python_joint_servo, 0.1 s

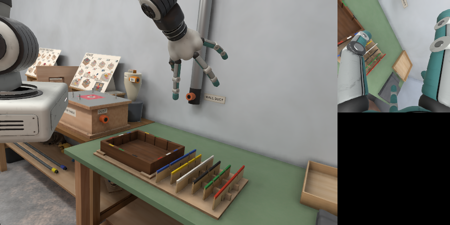R joints 5 -7 136 77 26 -21, 561 67 418, 67 38 -64, 59 -79 16, 156, tips 0 -86 147, 113 -36 129, 51 70 147, -51 70 147, -113 -36 129. Torso joints 779. Camera 257 -583 456, 31 92 -25, 95 -29 8
arm.servo_j([0.085, -0.128, 2.376, 1.352, 0.459, -0.373])
arm.gripper.move(0.156)
arm.move_thumb(0.000, -0.086, 0.147)
arm.move_index(0.113, -0.036, 0.129)
arm.move_middle(0.051, 0.070, 0.147)
arm.move_ring(-0.051, 0.070, 0.147)
arm.move_little(-0.113, -0.036, 0.129)
torso.move(0.779)

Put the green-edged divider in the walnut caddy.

arm.servo_j([0.054, -0.023, 2.277, 1.059, 0.424, -0.071])
arm.gripper.move(0.138)
arm.move_thumb(0.000, -0.075, 0.147)
arm.move_middle(0.045, 0.061, 0.147)
arm.move_ring(-0.045, 0.061, 0.147)
